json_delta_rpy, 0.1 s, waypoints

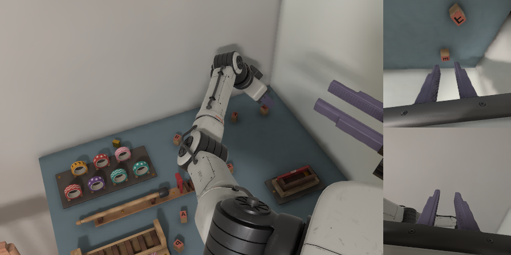R 321 191 458, 25 96 14, 93 -28 23, 32. L 697 382 57, 51 -29 -81, 50 86 0, 32. Camera -224 171 938, 61 31 -73, 42 -91 -4

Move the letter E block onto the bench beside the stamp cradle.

{"right": {"position": {"x": -0.1, "y": 0.7, "z": -0.1}, "grip": 0.26}, "left": {"position": {"x": -1.8, "y": 0.0, "z": -23.1}, "rotation": {"roll": -0.1, "pitch": 0.0, "yaw": 0.0}}}
